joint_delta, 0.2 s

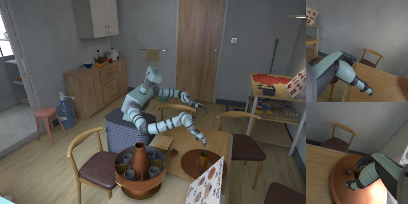R joints 87 67 -33 73 86 -92 83, 753 -362 875, 15 27 -95, 87 -50 -1, 51, tips 13 8 105, 17 71 105, 3 71 106. L joints 89 51 -49 110 47 -74 154, 686 16 908, 42 -80 -42, -88 -47 0, 81, tips 13 10 103, 18 -89 104, 3 -90 105. Torso joints 61. Base. Camera 876 -1447 1658, -36 83 -42, 92 39 -1

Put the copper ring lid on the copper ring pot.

R521455491420460538450492t500502500i500497500m500498500 L500500500500500501500500t500500500 B500500500
